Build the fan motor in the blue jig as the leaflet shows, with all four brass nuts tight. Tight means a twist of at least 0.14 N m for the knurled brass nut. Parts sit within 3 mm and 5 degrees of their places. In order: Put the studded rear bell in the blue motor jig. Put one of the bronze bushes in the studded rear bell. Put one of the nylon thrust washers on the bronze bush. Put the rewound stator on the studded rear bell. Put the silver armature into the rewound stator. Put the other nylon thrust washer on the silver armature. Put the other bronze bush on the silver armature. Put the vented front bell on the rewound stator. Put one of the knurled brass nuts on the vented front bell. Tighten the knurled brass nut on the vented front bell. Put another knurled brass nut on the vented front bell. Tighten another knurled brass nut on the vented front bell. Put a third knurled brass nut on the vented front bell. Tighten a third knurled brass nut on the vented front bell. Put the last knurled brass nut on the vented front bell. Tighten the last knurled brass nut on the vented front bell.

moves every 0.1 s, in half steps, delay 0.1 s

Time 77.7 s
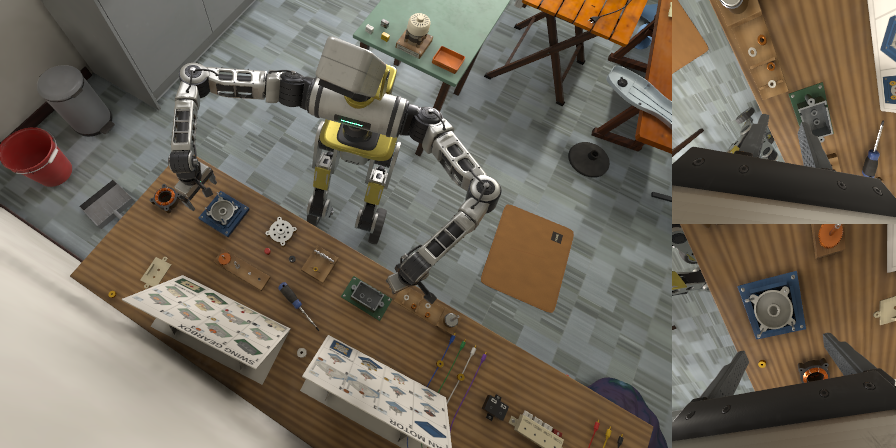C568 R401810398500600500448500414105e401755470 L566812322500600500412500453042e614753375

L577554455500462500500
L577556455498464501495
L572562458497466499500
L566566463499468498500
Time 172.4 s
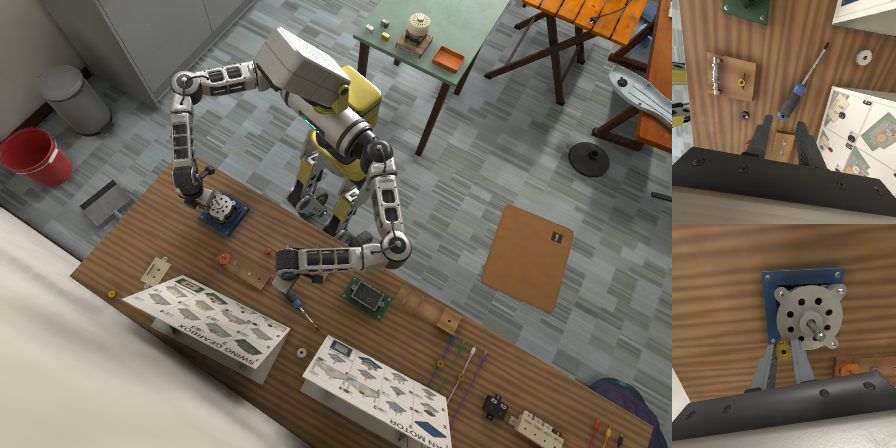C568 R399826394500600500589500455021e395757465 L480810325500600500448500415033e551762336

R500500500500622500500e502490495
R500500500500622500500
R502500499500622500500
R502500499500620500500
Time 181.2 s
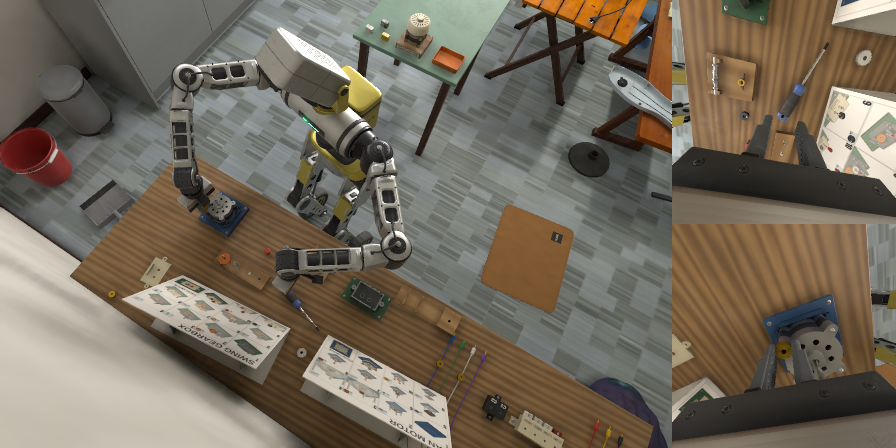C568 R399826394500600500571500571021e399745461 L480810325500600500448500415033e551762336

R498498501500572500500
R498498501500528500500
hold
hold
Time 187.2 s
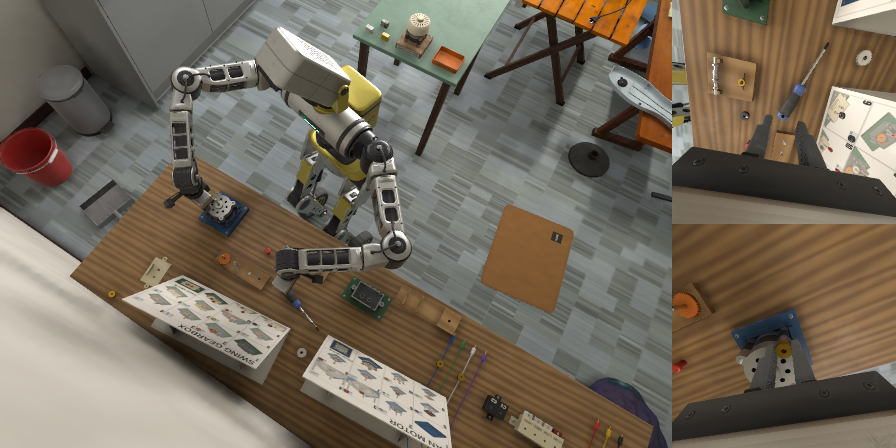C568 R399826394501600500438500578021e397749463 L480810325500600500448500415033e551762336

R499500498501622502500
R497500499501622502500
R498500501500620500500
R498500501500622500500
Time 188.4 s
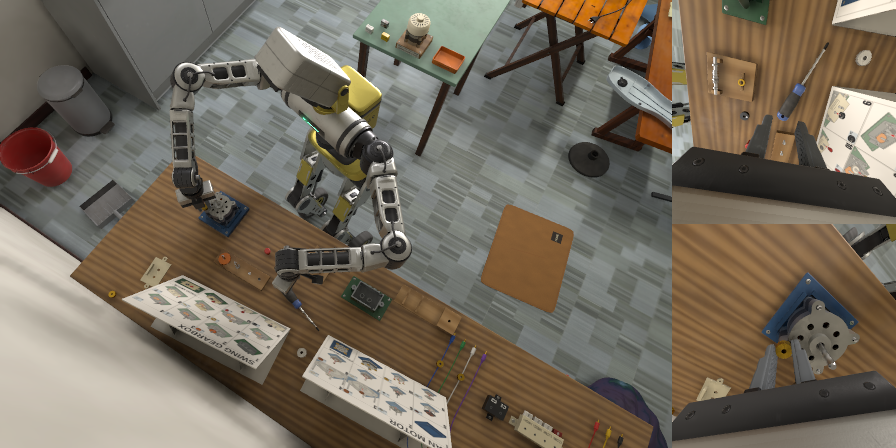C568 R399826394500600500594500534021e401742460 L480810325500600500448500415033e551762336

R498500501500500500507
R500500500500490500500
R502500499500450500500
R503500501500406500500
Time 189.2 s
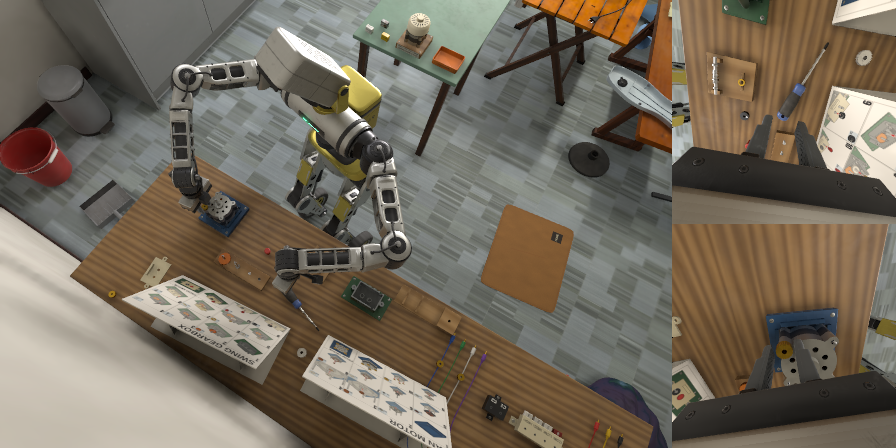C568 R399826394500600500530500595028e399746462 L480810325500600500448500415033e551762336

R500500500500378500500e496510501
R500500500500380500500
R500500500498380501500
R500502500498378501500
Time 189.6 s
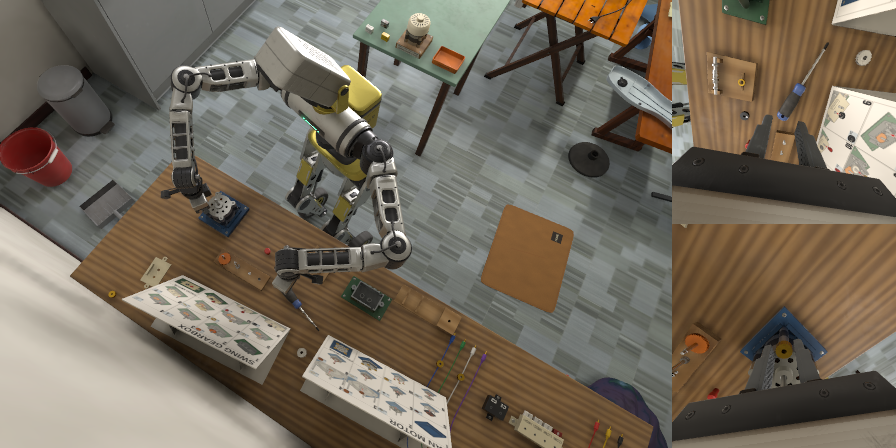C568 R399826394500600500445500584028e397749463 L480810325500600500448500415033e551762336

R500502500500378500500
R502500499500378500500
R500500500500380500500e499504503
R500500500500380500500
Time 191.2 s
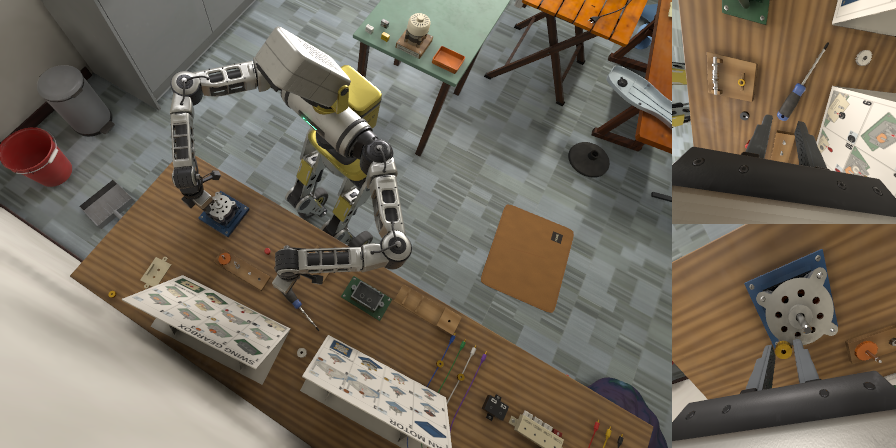C568 R399826394500600500582500442021e395758465 L480810325500600500448500415033e551762336

hold
R500500500500508500500
R500500500500550500500e502488495
R500500500500594500500
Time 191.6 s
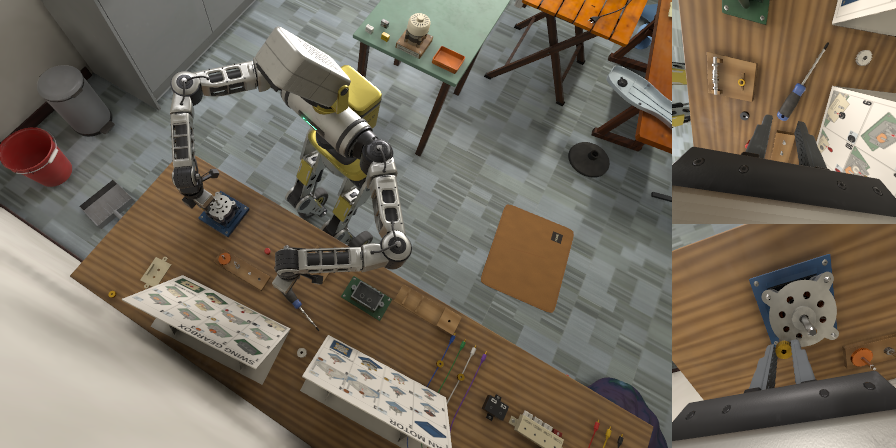C568 R399826394500600500575500434021e395757465 L480810325500600500448500415033e551762336

R500500500500616500500
R500500500500620500500
R500500500500622500500
R500500500500622500500
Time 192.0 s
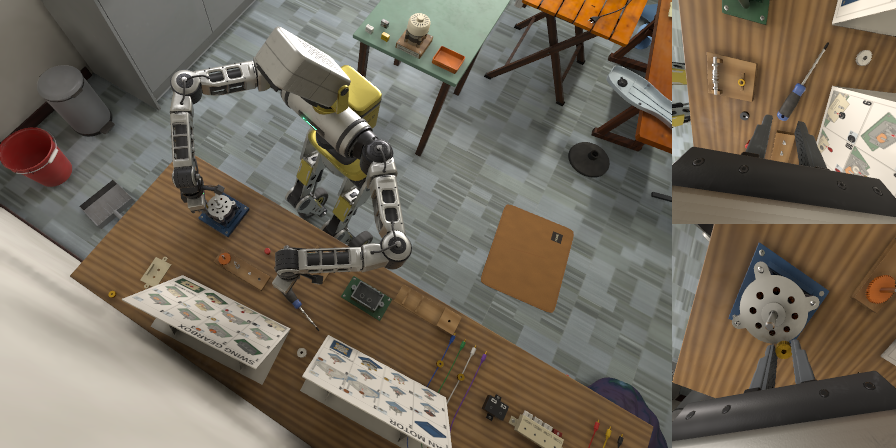C568 R399826394500600500510500400021e395756465 L480810325500600500448500415033e551762336

R500500500500622500500e503488497
R500500500500622500500
R500500500500622500500
R500500500500622500500
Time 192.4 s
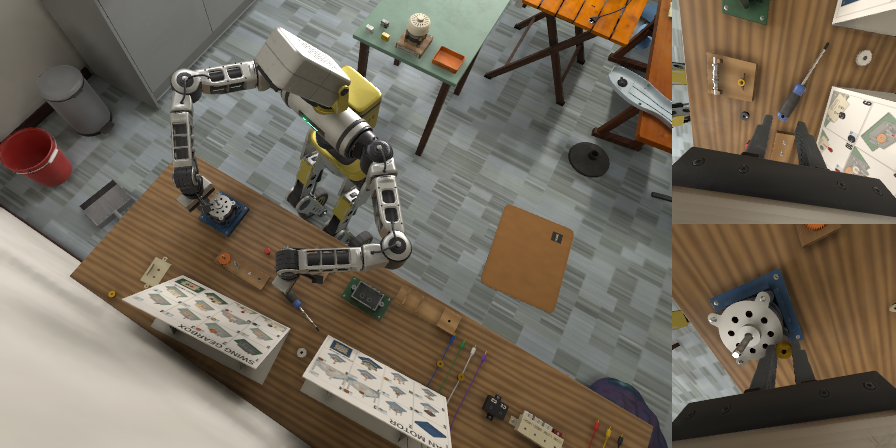C568 R399826394500600500428500430021e396754464 L480810325500600500448500415033e551762336

R500500500500620500500e503488497
R500500500500620500500
R500500500500622500500
R500500500500622500500e505484496
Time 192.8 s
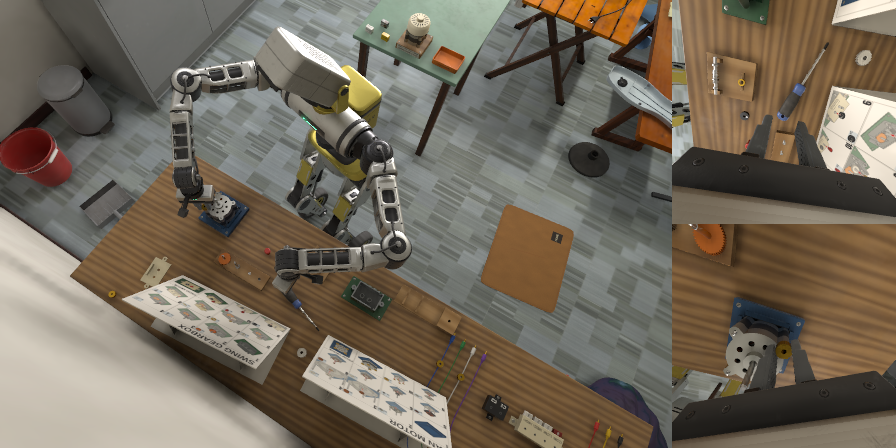C568 R399826394500600500401500511021e396752464 L480810325500600500448500415033e551762336

R500500500500622500500
R499500498500622500500
R500500500500622500500
R500500500500624500500
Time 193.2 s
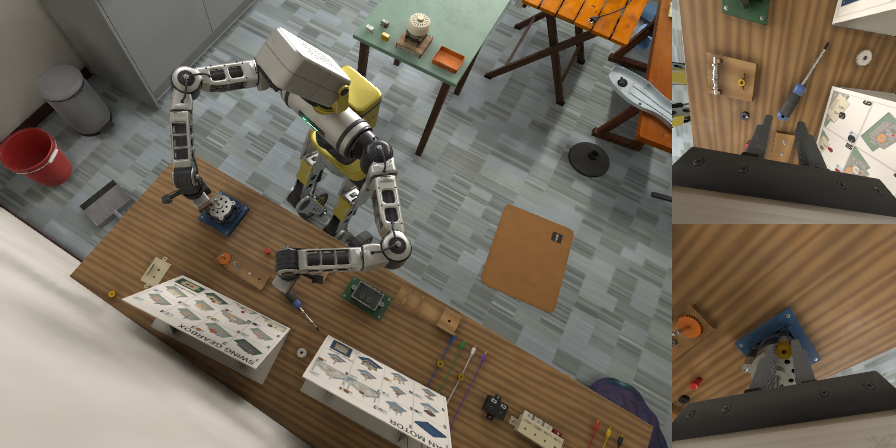C568 R399826394500600500446500584022e397750463 L480810325500600500448500415033e551762336

R500500500500624500500
R500500500500622500500e508480493
R500500500500622500500
R500498500500622500500
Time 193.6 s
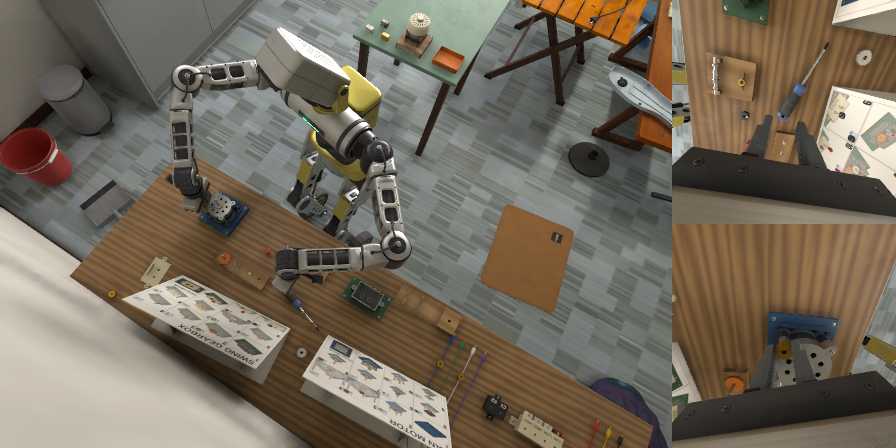C568 R399826394500600500533500595021e398747462 L480810325500600500448500415033e551762336

R500498500500622500500
R500500500500616500500
R500500500500574500500
R500500500500528500500
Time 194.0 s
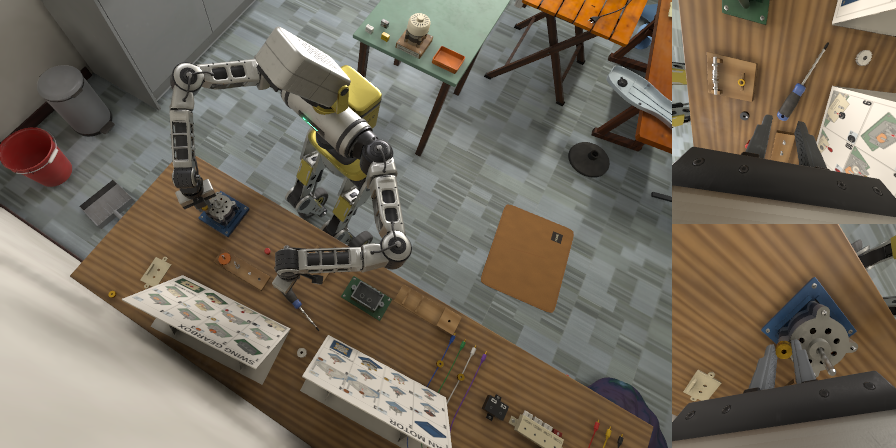C568 R399826394500600500592500540022e400743461 L480810325500600500448500415033e551762336

hold
hold
R499500498500500500510
R499500498500500500509
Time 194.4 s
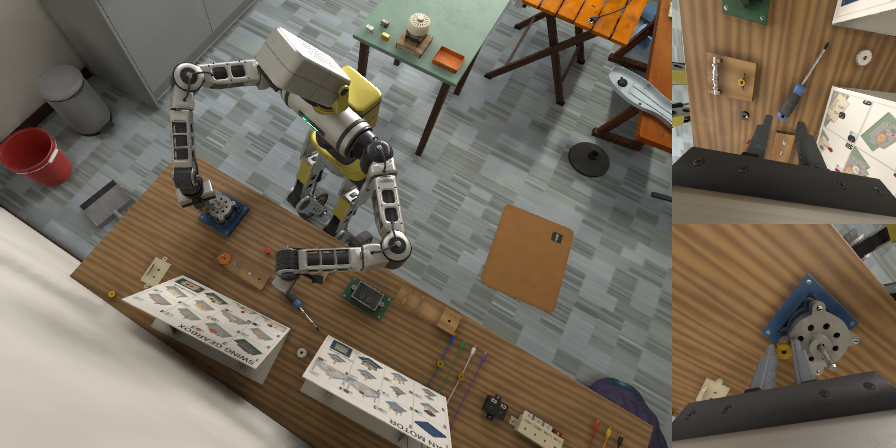C568 R399826394500600500594500535031e400743461 L480810325500600500448500415033e551762336

R500500500
hold
R499486503
R499462503
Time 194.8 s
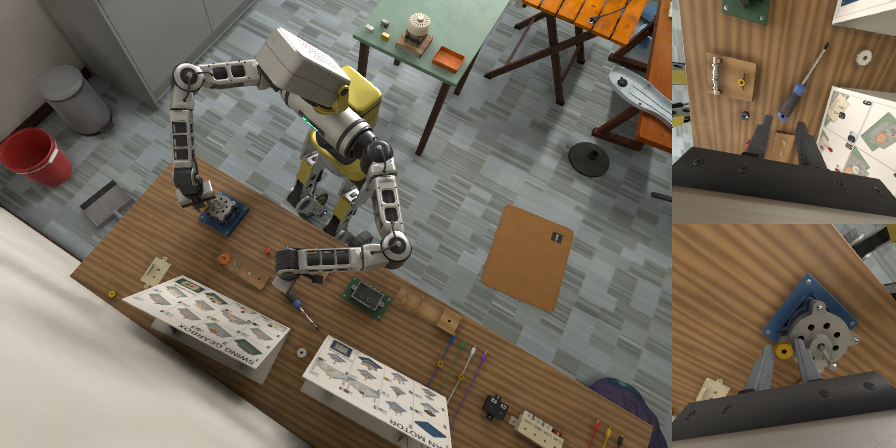C568 R399826394500600500594500535030e400743460 L480810325500600500448500415033e551762336

R496440518500498500500
R488430546500494500500
R481440574500490500500
R476468597500488500500
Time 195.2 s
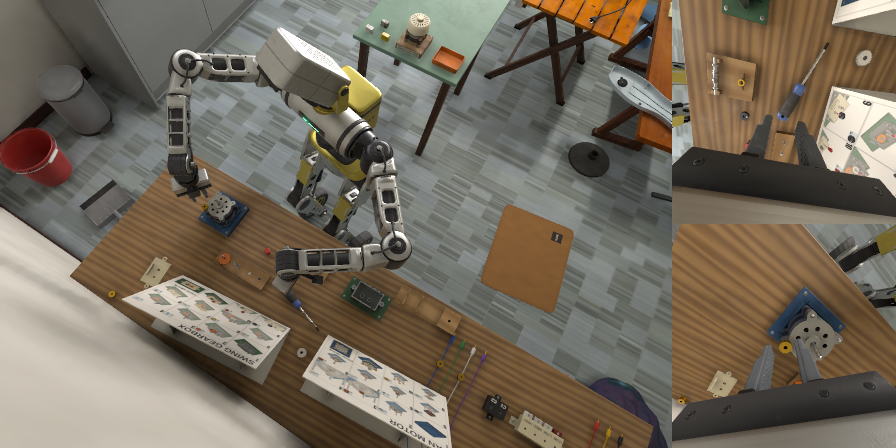C568 R397813400500600499593500538030e400737467 L480810325500600500448500415033e551762336

R472490609502486499500e487490604
R472498609502484499500e487510610
R474500608502484499500e485540617
R472502611502486499500e492552619
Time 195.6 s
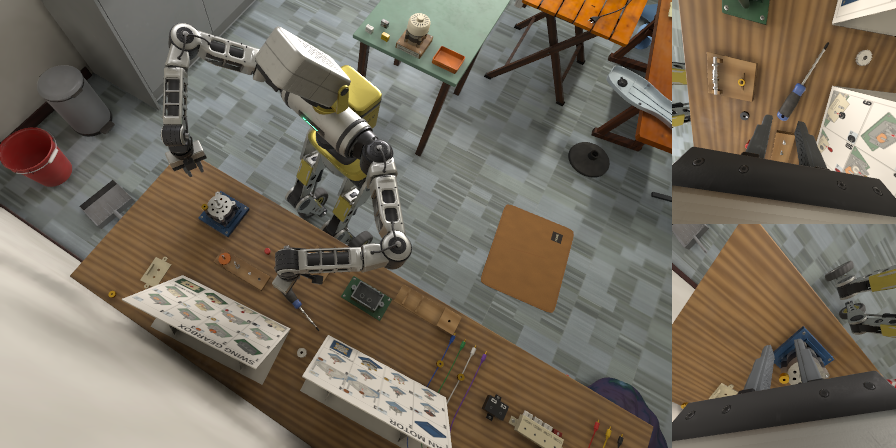C568 R391810426500600500587500549030e396738496 L480810325500600500448500415033e551762336

R470502612500486500500e504556617
R470498610500484500500e515558613
R472500609502484499500
R472500609502486499500
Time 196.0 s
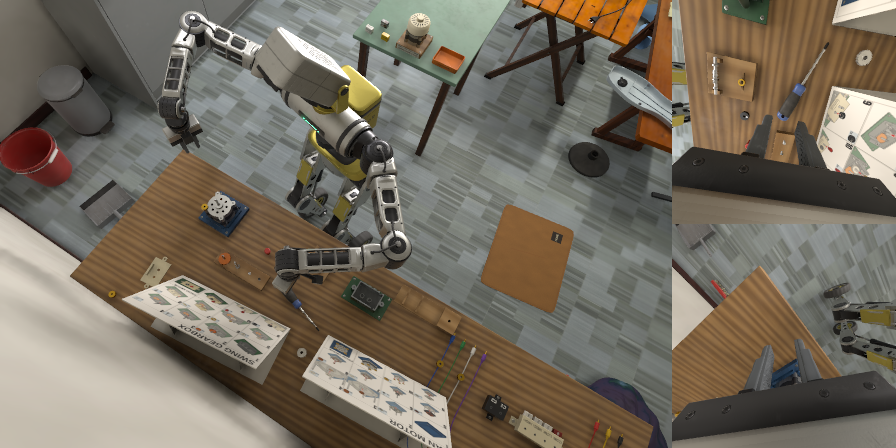C568 R386810447500600499582500557030e397747515 L480810325500600500448500415033e551762336

R475500595502488499500
R480500572502490499500
R488500544503494501500
R496500518
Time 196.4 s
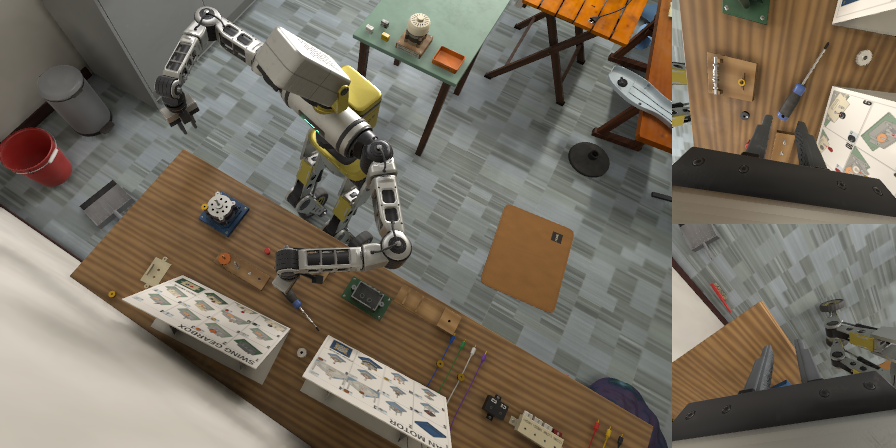C568 R381810465501600499577500564030e404758532 L480810325500600500448500415033e551762336

R499500504
R500500500500500500500
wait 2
B500500498
B501500492
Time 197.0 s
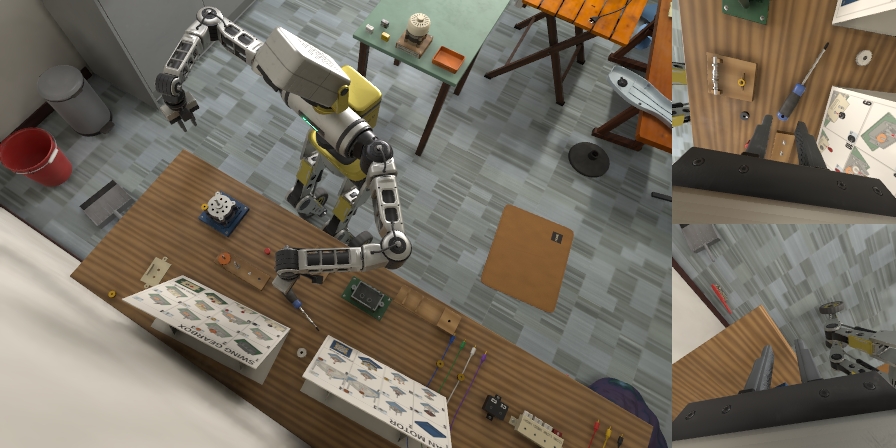C568 R381810466500600500577500564030e405759534 L480810325500600500448500415033e551762336

B503500482
B505500472
R498502501 L498500501 B507500463
L498500501 B508500455
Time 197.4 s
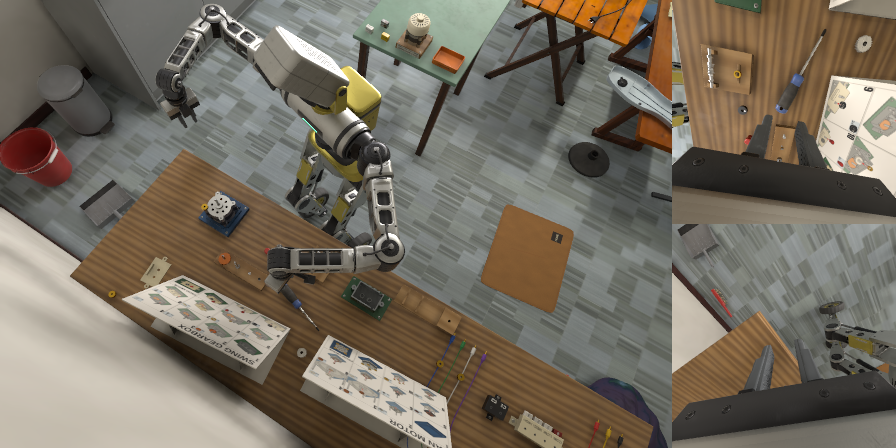C568 R380810473500600500581500559030e410759541 L471810326500600500443500418033e540762332

R499500503 L498500501 B510499447
R501500502 L498500501 B511499440
B512499434
B513499429
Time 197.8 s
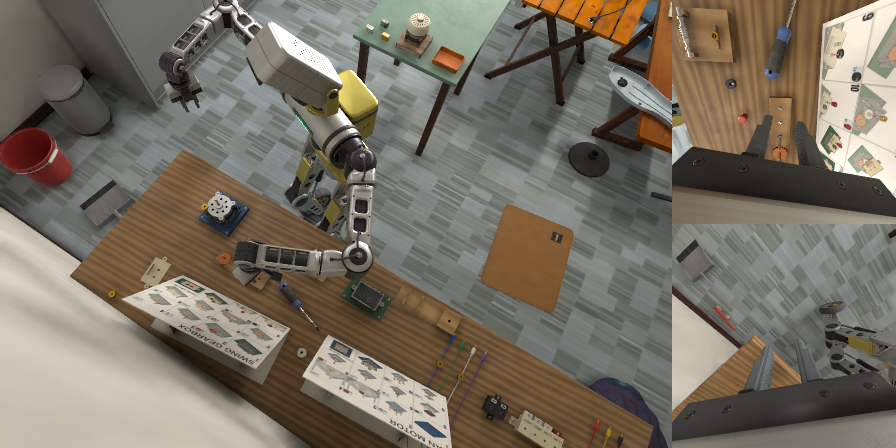C568 R381810489500600500588500547030e418759551 L449810331500600500432500427033e521762328

R501500502 L500500500 B514499424
B514499421
B515499418
L501500502500502500500 B515499417
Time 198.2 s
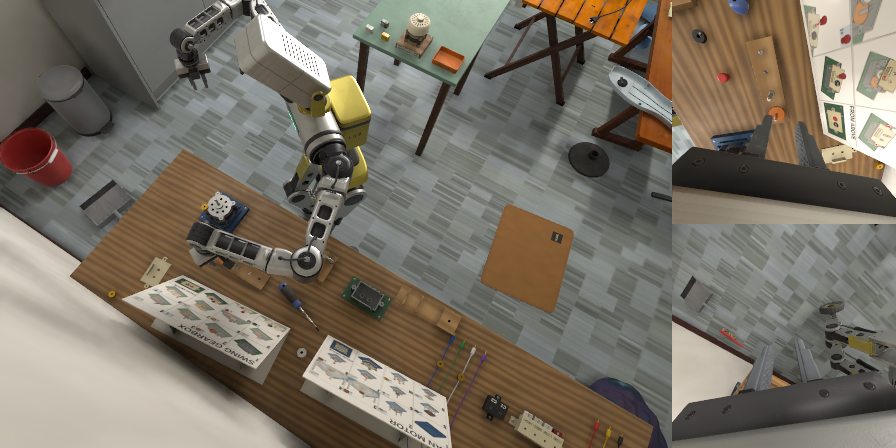C568 R386810514500600500596500526030e437759566 L418810345500600500417500444033e487762326

B515499417
L500500500500500500500 B515499419
B515499421
B514499424
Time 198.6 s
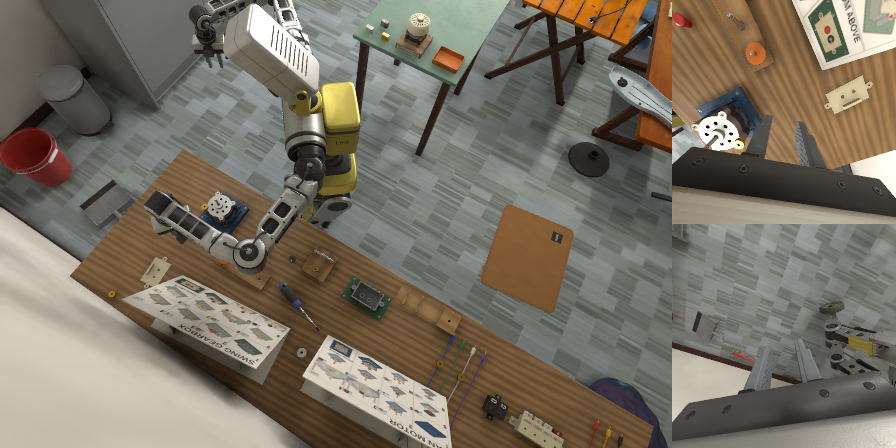C568 R399810540500600500600500502030e460759578 L388810368500600500406500466033e450762332

B513499429
B512499435
B511499441
R499500498 B509500447
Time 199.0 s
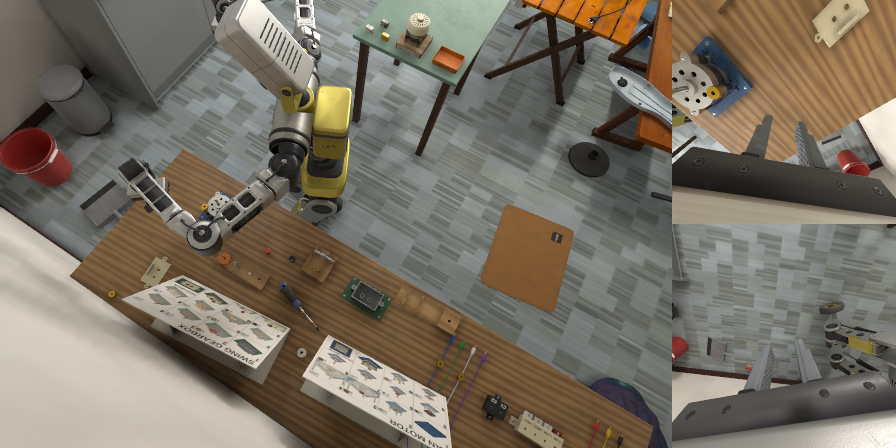C568 R414810559500600500598500481030e482759583 L367810393500600500401500487033e420762345

B508500455
B506500464
L501500497 B505500473
R498500501 B503500482
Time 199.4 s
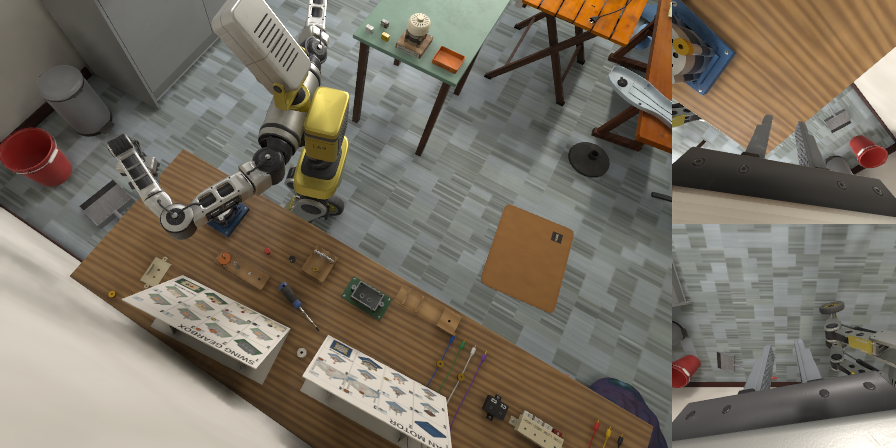C568 R427811569500600500594500466030e499759583 L356810413500600500400500502033e400762358

R497498499 L501500496
hold
hold
hold
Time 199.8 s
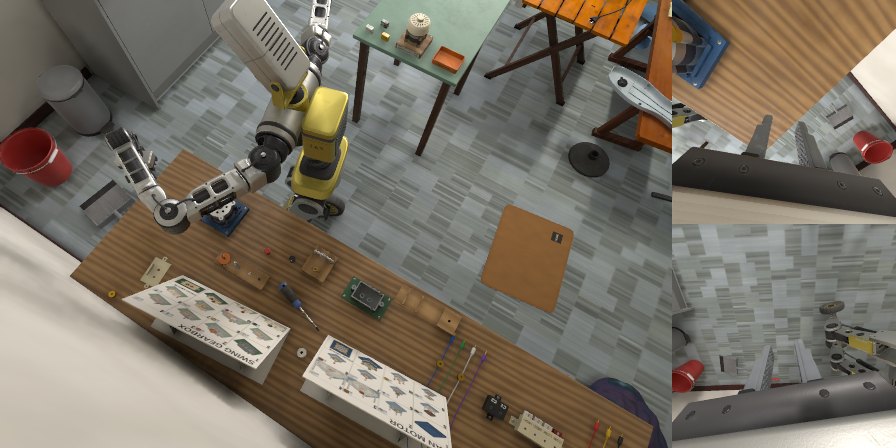C568 R428810571500600500593500464030e500759583 L354810415500600500400500504033e399762359

hold
L492504477496504501500
L485510450495508504500
L477516421491512505500
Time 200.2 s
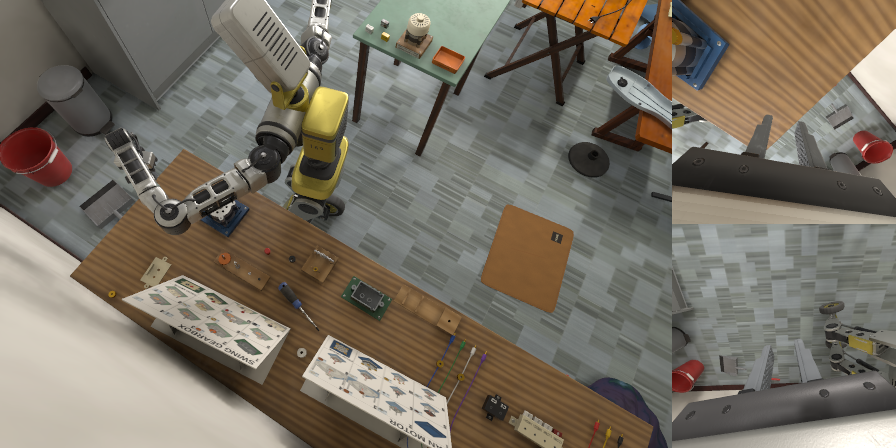C568 R428810571500600500593500464030e500759583 L353811412499600498400499506033e401763357

L470518400489516506500
L467520391487518506500
L467520391486518507500
L465520391485518505500
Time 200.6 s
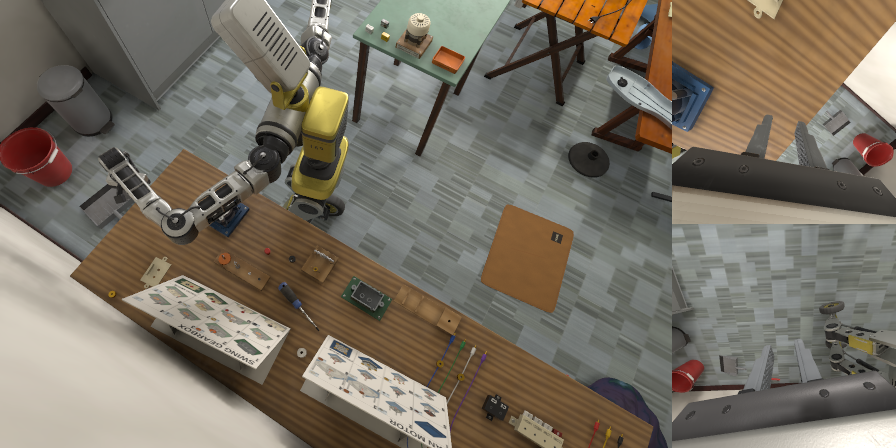C568 R428810571500600500593500464030e500759583 L347815391494599491402496518033e407764349

L464520390485518505500
L466520389485518505500
L466520389485518505500
L467518391485518505500
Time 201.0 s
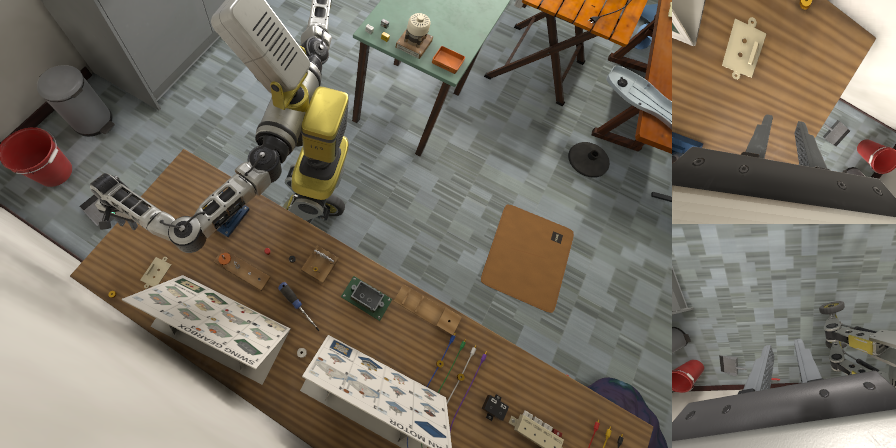C568 R428810571500600500593500464030e500759583 L341819370490598483405495530033e410765346

L467518391485518505500
L467520391485516505500e506500494
L466524393484516503500e496498501
L468534399484516503500
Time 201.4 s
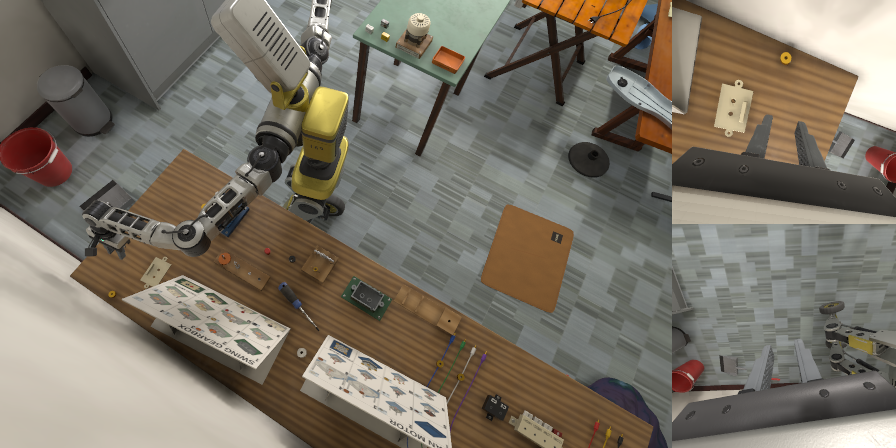C568 R428810571500600500593500464030e500759583 L334823346484595474409496542033e413766344

L471546409484514503500
L479546431489510504500
L484538459494506502500
L492522482
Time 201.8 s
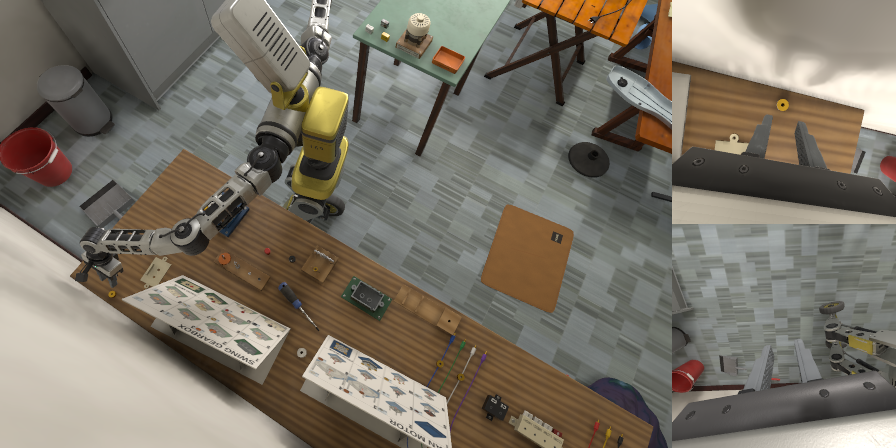C568 R428810571500600500593500464030e500759583 L328832326479592466414500551033e410769347

L497508497498502501500
hold
hold
L497520492
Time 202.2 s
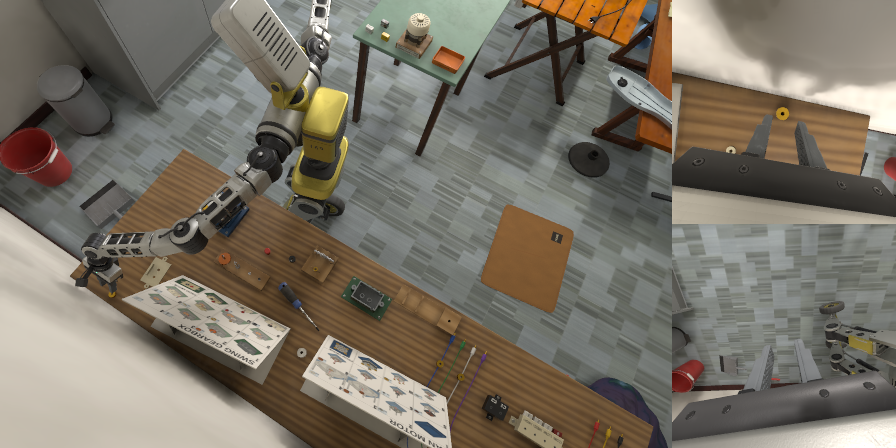C568 R428810571500600500593500464030e500759583 L327834325479591465415500553033e409770347

L495538485
L492546484
L491540486
L492532490
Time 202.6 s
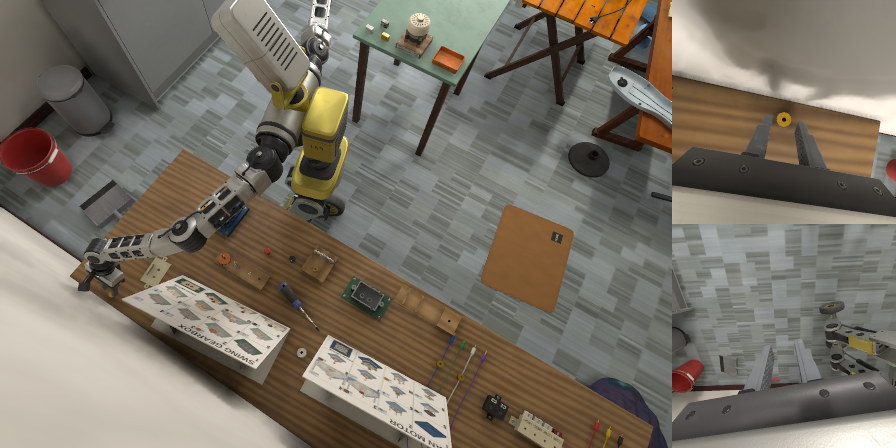C568 R428810571500600500593500464030e500759583 L326842322479591465415500552033e406774351

L495524491
hold
L499504498
hold
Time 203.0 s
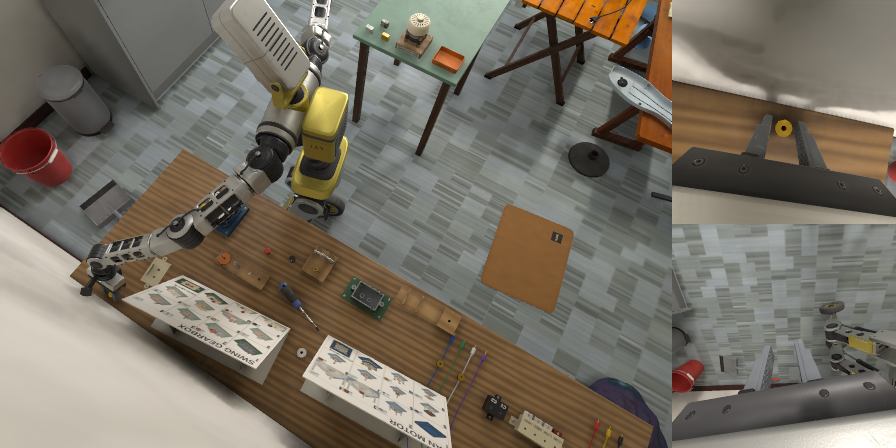C568 R428810571500600500593500464030e500759583 L325846320479591465415500552033e405775353

L500500500500500500467
hold
hold
hold
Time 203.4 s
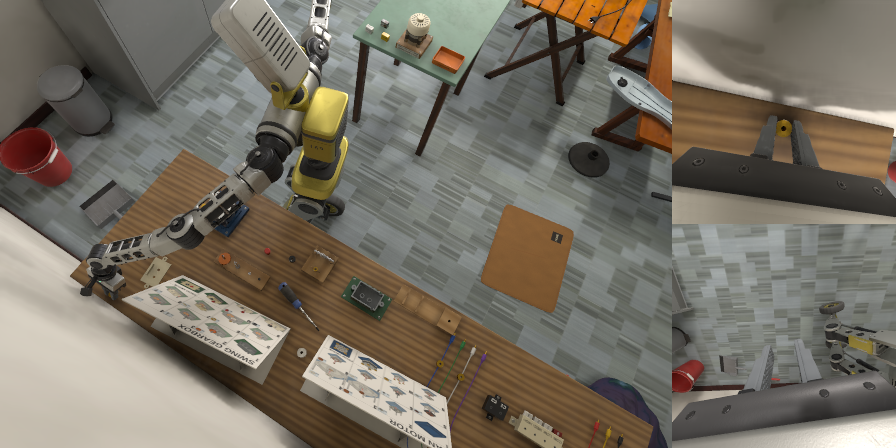C568 R428810571500600500593500464030e500759583 L325846320479591465415500552021e405776353

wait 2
L500476500
L503450503
L513424514
L525414530
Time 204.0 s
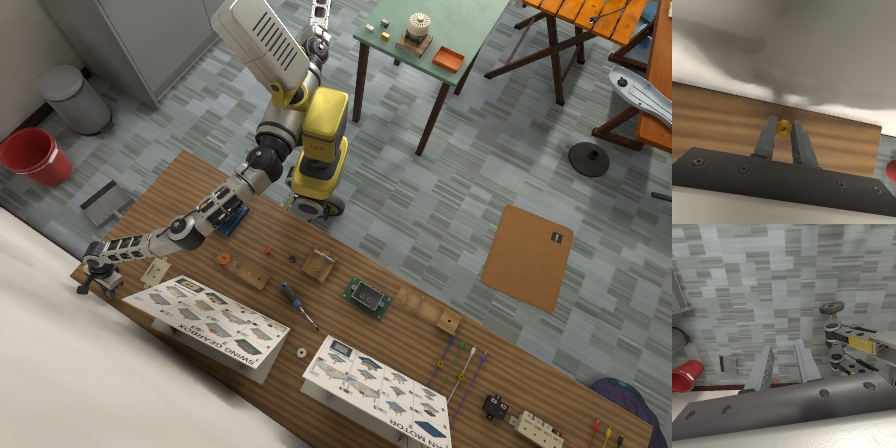C568 R428810571500600500593500464030e500759583 L326837322479591465415500553021e408771349

L542424549
L558448565
L568474576
L572490581
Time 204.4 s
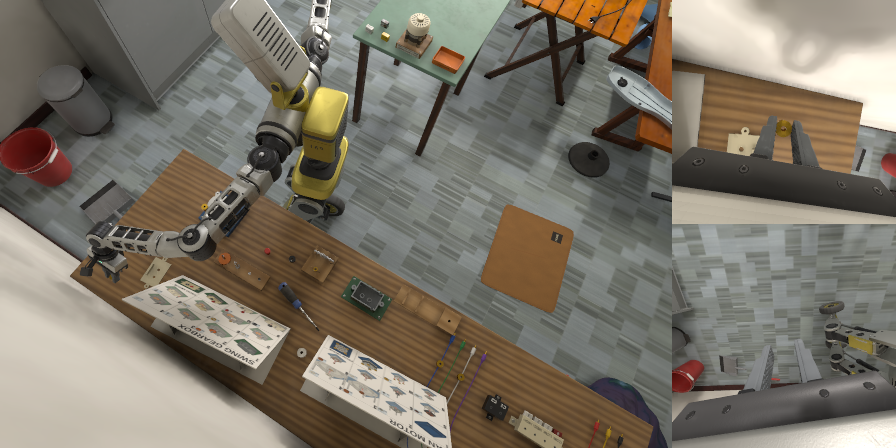C568 R428810571500600500593500464030e500759583 L335825332478591465415500553021e417767341

L573498585
L573502585
L573504585
L573506585
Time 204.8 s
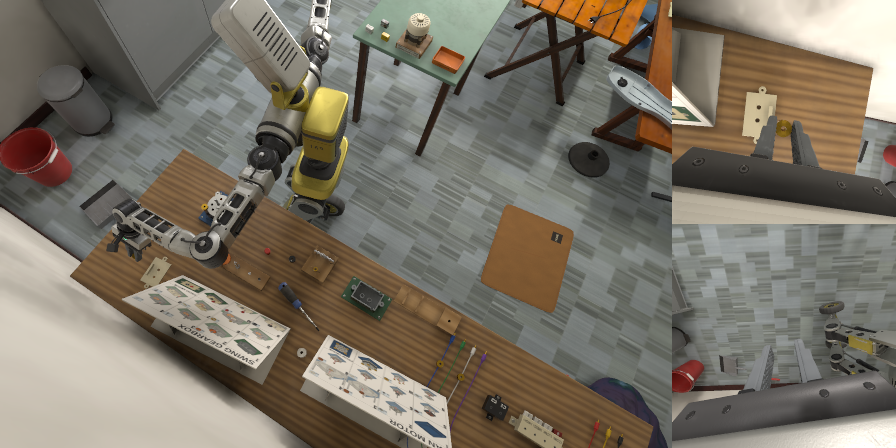C568 R428810571500600500593500464030e499759583 L351824350478591465415500553021e426766336

L573516583
L570528580
L563550572
L552568560
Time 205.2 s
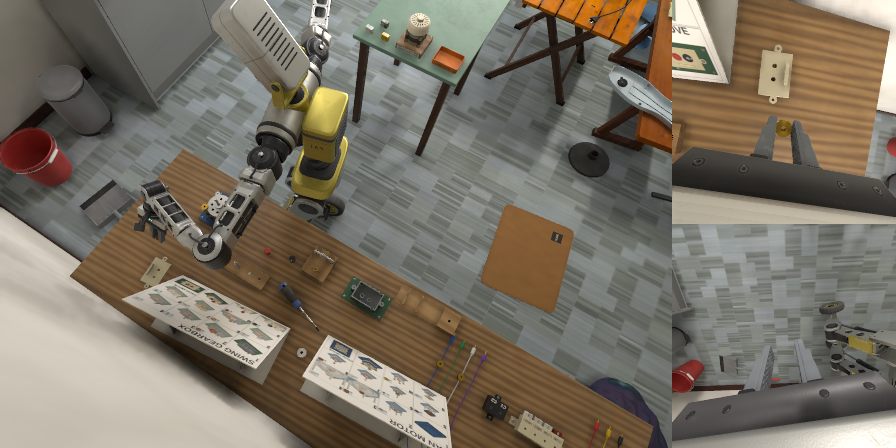C568 R428810571500600500593500464030e499759583 L365828367478591465415500552021e428767335

L538566542
L523550524
L510526511
hold
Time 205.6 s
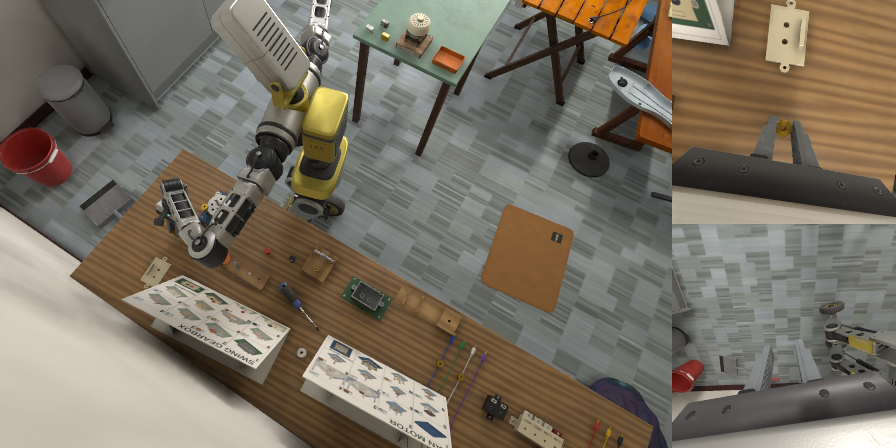C568 R428810571500600500593500464030e500759583 L372840375479591465415500552021e424769337

hold
L500500500
L500502500
L500516500
L500528500e489496504
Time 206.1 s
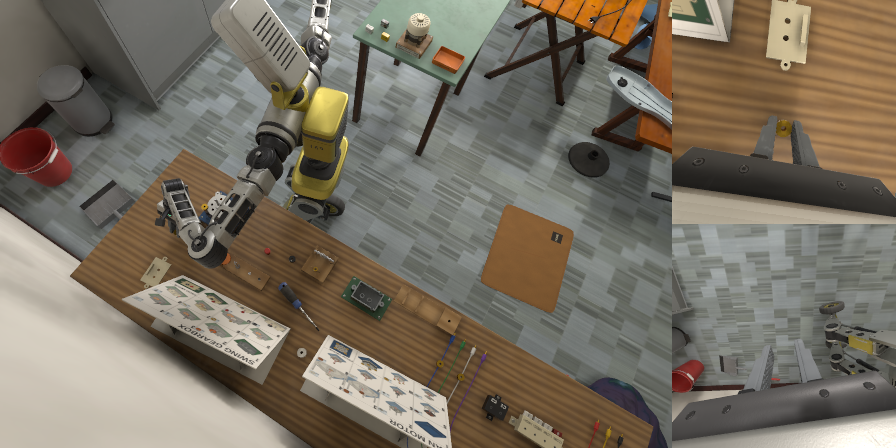C568 R428810571500600500593500464030e500759583 L373842375479591465415500552021e423770337

L498526501e489496506
L498516501e495504504
L502510499e498502501
L500504500500500500513
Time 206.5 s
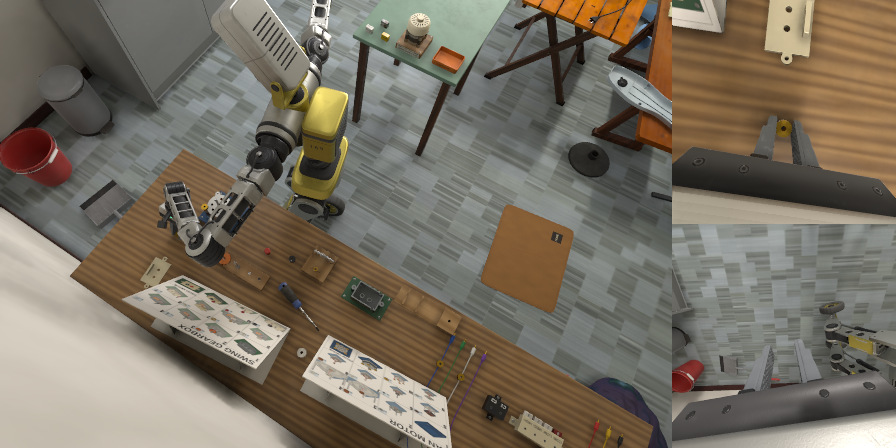C568 R428810571500600500593500464030e500759583 L372846375479591465415500552021e422770338

hold
hold
hold
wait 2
L500478500
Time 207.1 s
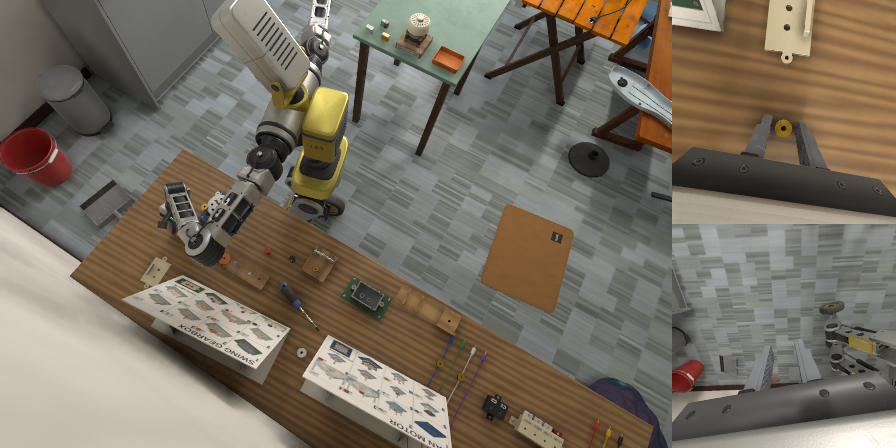C568 R428810571500600500593500464030e500759583 L372846375479591465415500552034e422769339

L500460500504496499500
L502458499516484492500
L504466501530472483500
L503474503540464482500
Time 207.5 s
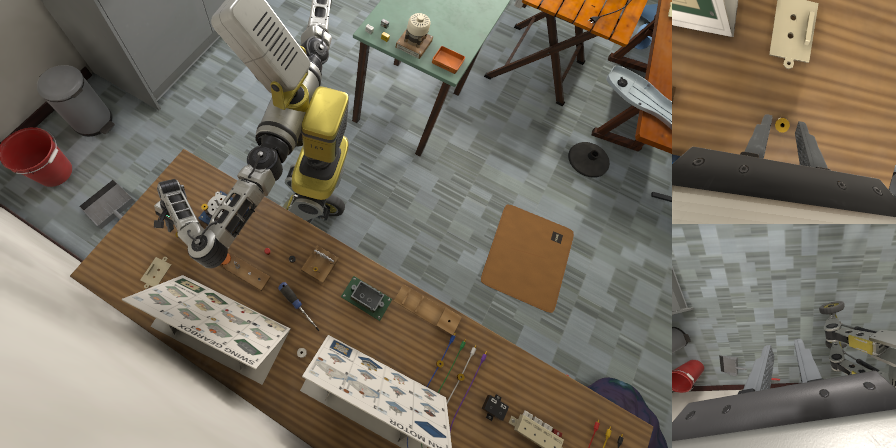C568 R428810571500600500593500464030e500759583 L373838375488596474410500543034e425767336

L502478506541464484500
L501484504534470488500
L499488503525478493500
L499494503514488497500
